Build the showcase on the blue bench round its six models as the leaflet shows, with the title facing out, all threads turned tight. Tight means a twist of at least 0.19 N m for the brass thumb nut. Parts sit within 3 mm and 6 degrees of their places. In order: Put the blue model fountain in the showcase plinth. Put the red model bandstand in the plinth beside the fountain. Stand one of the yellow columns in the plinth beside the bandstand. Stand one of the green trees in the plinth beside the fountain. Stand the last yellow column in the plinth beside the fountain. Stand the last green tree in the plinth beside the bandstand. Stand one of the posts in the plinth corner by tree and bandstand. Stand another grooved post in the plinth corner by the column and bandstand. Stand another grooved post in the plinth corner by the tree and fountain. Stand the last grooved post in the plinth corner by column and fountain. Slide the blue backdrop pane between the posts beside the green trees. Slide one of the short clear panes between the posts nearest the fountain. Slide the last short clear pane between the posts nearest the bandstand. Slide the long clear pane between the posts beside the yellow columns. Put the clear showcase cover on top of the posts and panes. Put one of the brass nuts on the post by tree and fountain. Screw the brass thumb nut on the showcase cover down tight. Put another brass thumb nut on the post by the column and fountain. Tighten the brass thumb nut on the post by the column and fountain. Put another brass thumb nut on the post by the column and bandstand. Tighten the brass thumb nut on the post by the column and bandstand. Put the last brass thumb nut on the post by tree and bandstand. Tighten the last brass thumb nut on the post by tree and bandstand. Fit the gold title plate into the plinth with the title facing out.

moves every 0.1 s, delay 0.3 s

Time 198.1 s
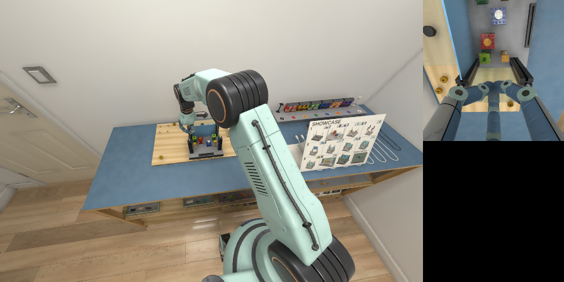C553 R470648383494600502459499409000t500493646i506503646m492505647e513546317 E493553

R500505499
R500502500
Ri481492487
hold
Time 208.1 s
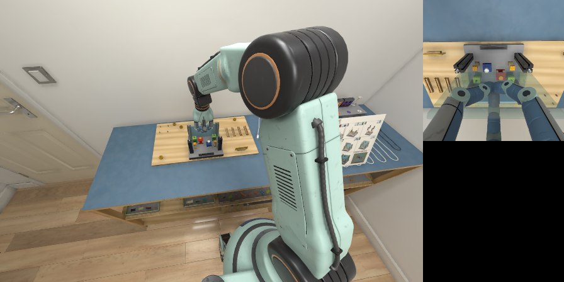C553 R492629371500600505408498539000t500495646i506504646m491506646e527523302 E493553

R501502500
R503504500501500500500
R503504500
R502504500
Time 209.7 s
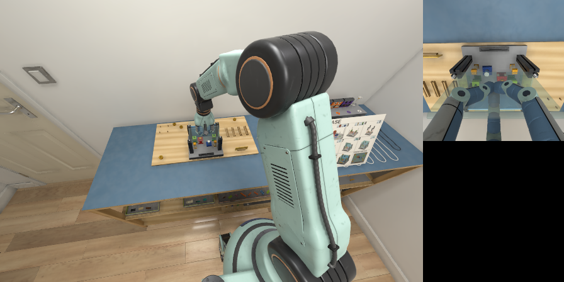C553 R493635371499600505408497539000t500495646i506504646m491506646e527525304 E493553

R500509500
R500518500
R500526500
R500529500
R500531499
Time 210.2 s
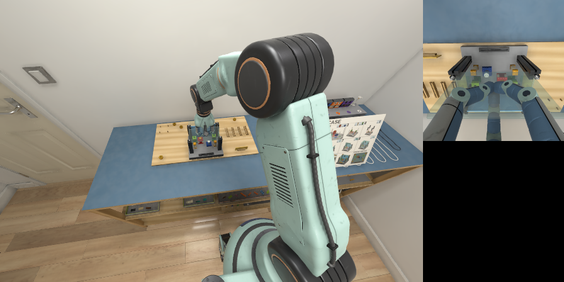C553 R493639371500600505408498539000t500495646i506504646m491506646e526526305 E493553

R500530500
R500527500
R500522499
R500517499
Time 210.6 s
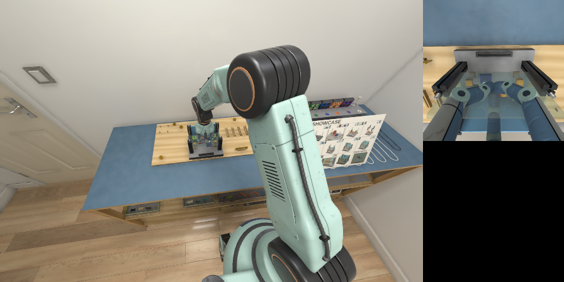C553 R493652371500600505408498539000t500495646i506504646m491506646e523532311 E493553

R500511500
R501506500
hold
hold
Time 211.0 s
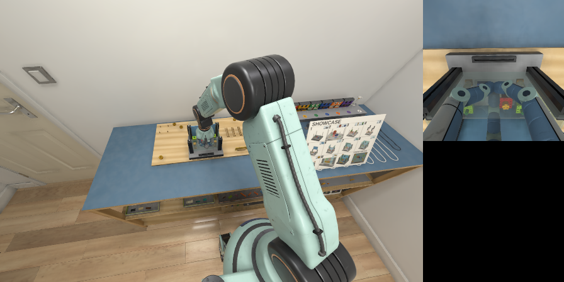C553 R493660371500600505408497539000t500495646i506504646m491506646e521536314 E493553

hold
Rt500508496i490494494m511493494
Rt500501500i499500500m501500500
Rt500498500i502501500m498501500
Rt500496500i503502500m497502500
Rt500489499i507504499m492504499
Ri507504500m492504499
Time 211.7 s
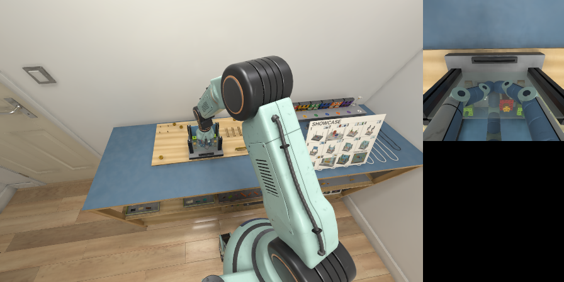C553 R493660371499600505408497539003t500493647i507505646m489507647e522536314 E493553

Rt500492500m495502500
Rm500499500
Ri502501501
hold
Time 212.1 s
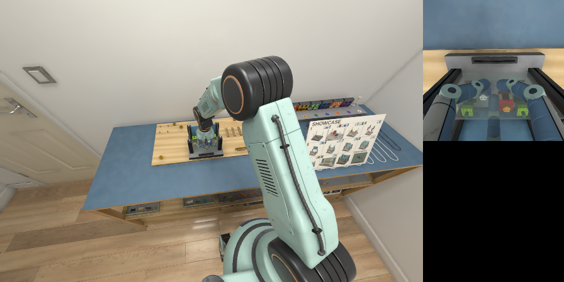C553 R493660371500600505408497539020t500483646i514508646m482511646e522536314 E493553

hold
R499487500t500490500i509505500m492505500
R499473500500501499500
R500461501500503500500
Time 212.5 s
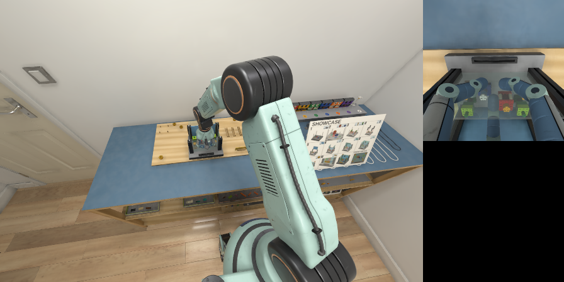C553 R493660371500600505408497539021t500482647i515509647m484509646e522536314 E493553

R500457505500507501500
R498470514501518502500
R496487523502530502500
R496498526502534503500
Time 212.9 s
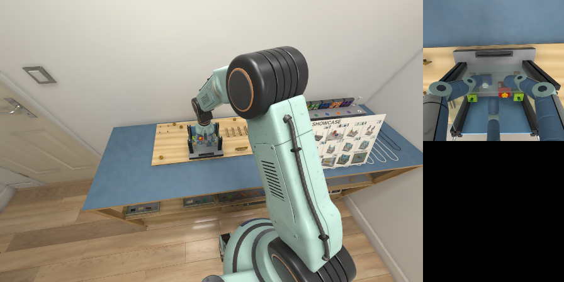C553 R493645372499600506410497544039t500472647i523514647m476514646e524529308 E493553

R496500527502535504500
R497501526502535505500
R497501526502536505500
R496500525502535505500
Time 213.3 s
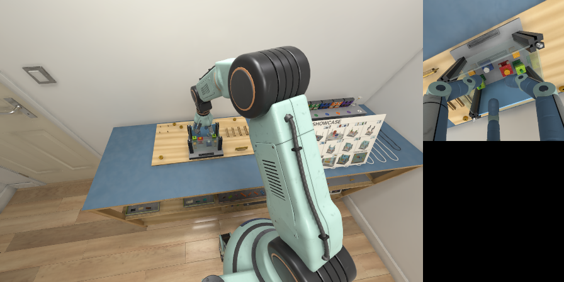C553 R491642382498600509441492580040t500472647i524514647m476514646e524533311 E493553

R496500525502534505500
R497500526501535505500
R497501526501535506500
R496502526502535506500
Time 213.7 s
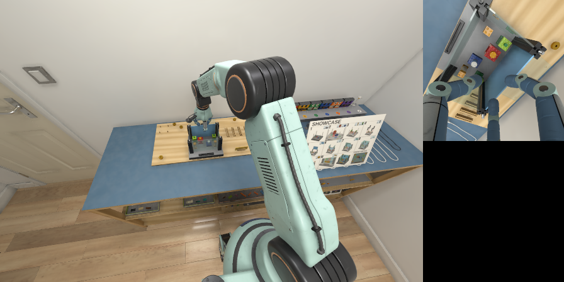C553 R490642394496599512491488599040t500472647i524514647m476514646e523539317 E493553

R496503525502534506500
R496505525501534507500
R497507526501535507500
R497511526501535507500
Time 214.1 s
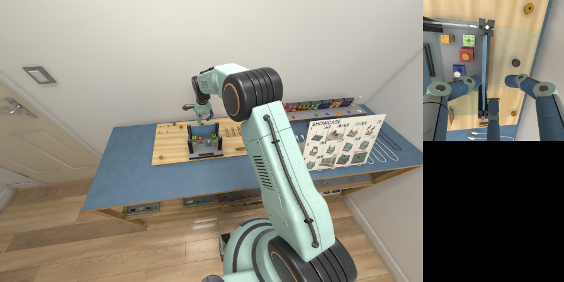C553 R488642405495599516543488589040t500472647i524514647m476514646e522547322 E493553

R496516526501534508500
R496524525501534509500
R496532524500533508500
R497540520500527506500
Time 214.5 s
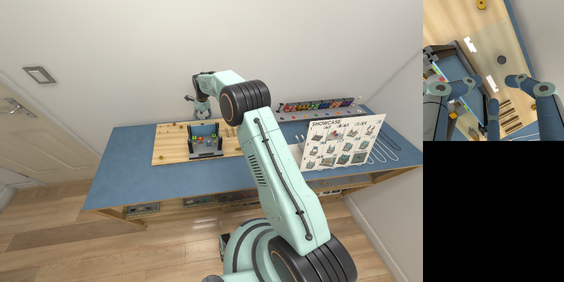C553 R487647417493598519583495555040t500472647i524514647m476514646e521558329 E493553

R498543514501518505500
R499535507501509503500
R500527502501504501500
R500514501
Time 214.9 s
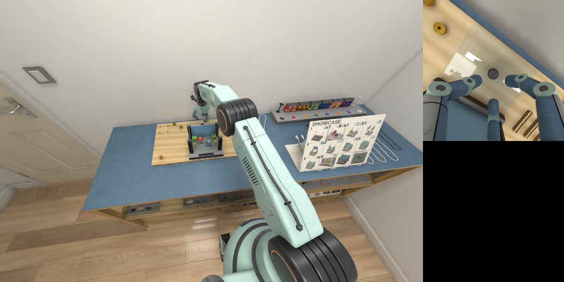C553 R485663425491597522598504519040t500472647i524514647m476514646e520577334 E493553

R500504500
R500500500500500500500
hold
hold
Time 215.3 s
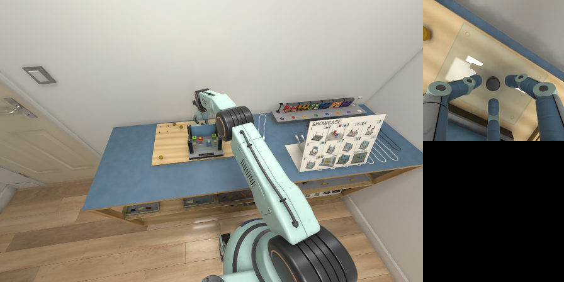C553 R485670426491597523599505515040t500472647i524514647m476514646e520582335 E493553

R500508500
R501515500
R501517500500501500500
R500513500
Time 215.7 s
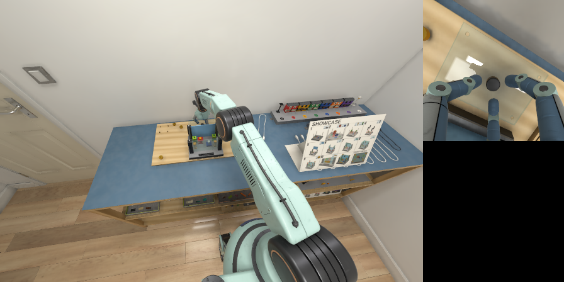C553 R485671426491597522599505515040t500472647i524514647m476514646e520583335 E493553

R499507500
hold
hold
hold
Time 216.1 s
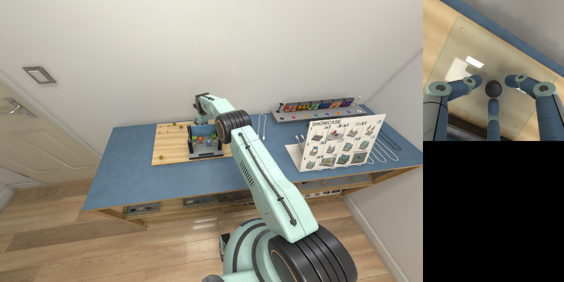C553 R485677426492597523599505514040t500472647i524514647m476514646e520587336 E493553

Rt500505500i496497500m503498500
hold
Rt500505500i496497500m503498500
Rt500505500i495497500m503498500
Rt500505500m503498500
Rt500505500i495497500m503498500
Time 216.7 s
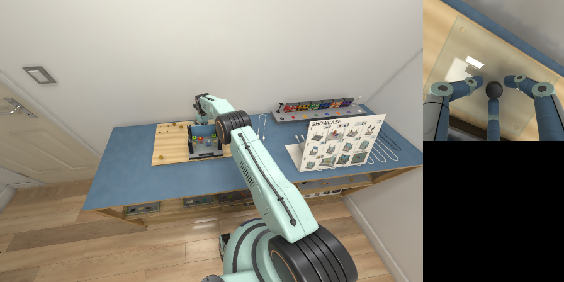C553 R485677426492597523599505514033t500476647i521512647m478513646e520587336 E493553

Rt500505500i495497500m504498500
Rt500505500i499500500
Rt500504498i495497497m504498498
Rt500511494i484491491m514492493
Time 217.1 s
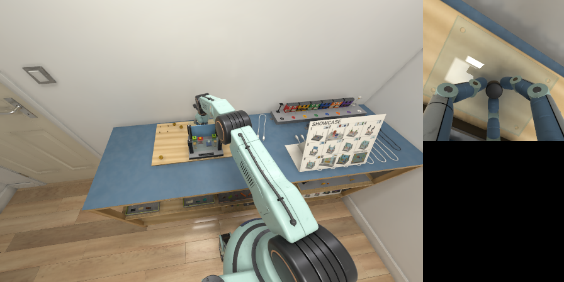C553 R485677426492597523599505514024t500481647i517510647m481511646e520587336 E493553

Rt500515492i479487487m519489489
Ri480488488m518489490
Rt500514493
Ri481489489
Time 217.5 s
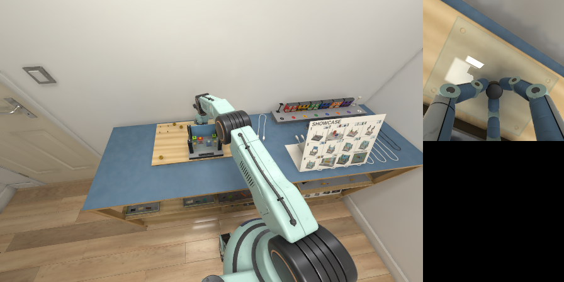C553 R485677426492597522599505514020t500484646i515509646m483510646e520587336 E493553

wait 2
R500494500
R500488500
R500485500
R500485500
R500490500t500516492i479488487m520489488
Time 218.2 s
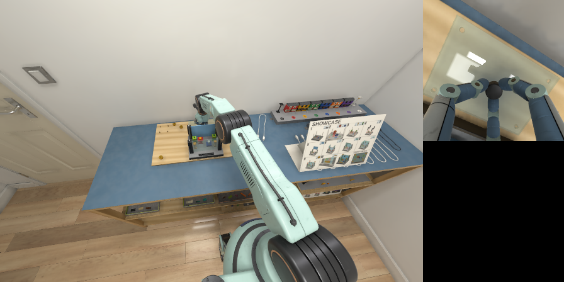C553 R485675426492597522599505514020t500484646i515509646m483510646e520585335 E493553

Rt500518490i477486485m523488486
Rt500520489i475485483m525486484
hold
R500497500
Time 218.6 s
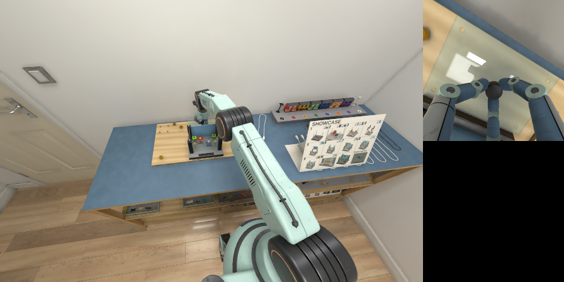C553 R485671426492597523599505514020t500484646i515509646m483510646e520582335 E493553

R500487500
R500474500
R500460500
R500449500
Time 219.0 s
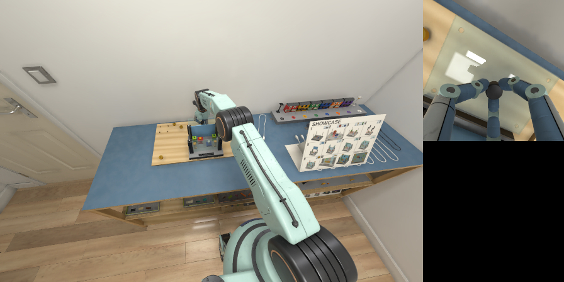C553 R485669426492597523599505514019t500484646i515509646m483510646e520581335 E493553

R501443498
R501443492
R502457474499500500500
R504473455
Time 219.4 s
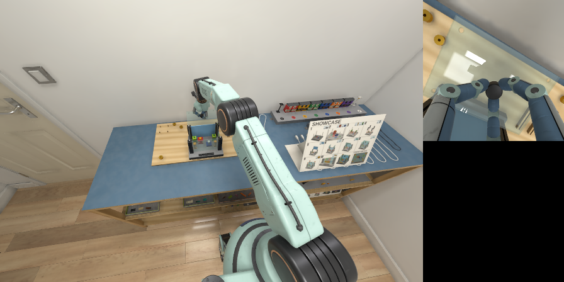C553 R485648426492597523599505514019t500484646i515509646m483510646e521569332 E493553

R506488444499500499500
R507495440498500499500
R507499443
R505501452498501499500
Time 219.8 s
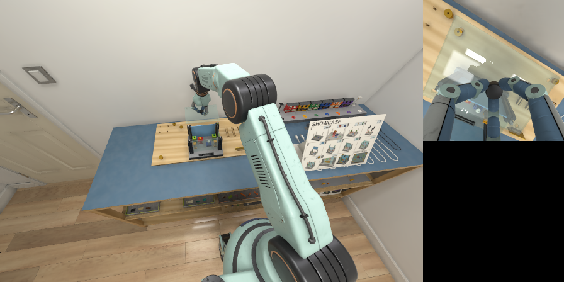C553 R487635409492597523599505514019t500484646i515508646m483510646e523544321 E493553

R503506466
R502510479
R501508490
hold
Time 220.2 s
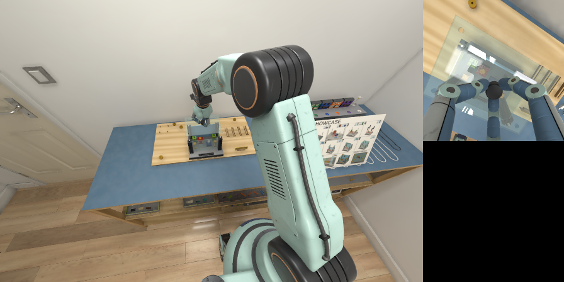C553 R489636388493597521599505513019t500484646i515508646m483510646e526529309 E493553

hold
hold
R501500500
R502501501499500500500
R503503502
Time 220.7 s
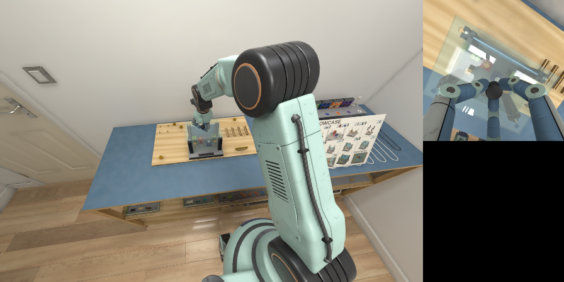C553 R490638386493598520599504513019t500484646i515508646m483510646e526529308 E493553

R502504502
R500504500
R499503500
R500504500
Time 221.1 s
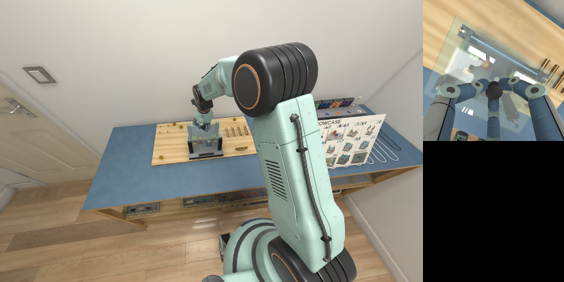C553 R490639386493598519599505513019t500484646i515508646m483510646e526530309 E493553

R500504500
R500504500
R500504500
R500504500
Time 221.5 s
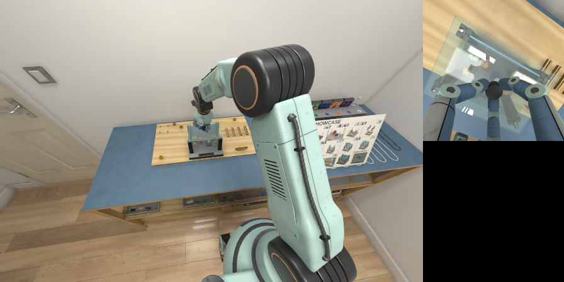C553 R490641386493598519599505513019t500484646i515508646m483510646e525531310 E493553

R500504500
R500503499
R500499500
hold
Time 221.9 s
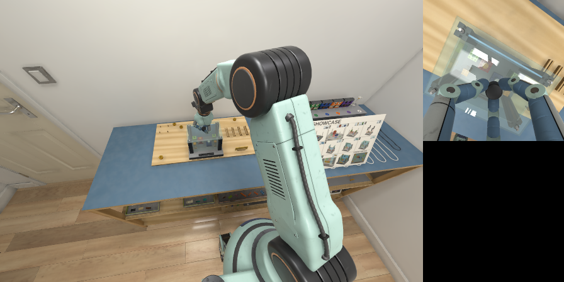C553 R490643386493598520599504513019t500484646i515508646m483510646e525531311 E493553

hold
hold
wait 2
R500500500t500514493i481490489m518490490
Rt500504498i494497497m506497497
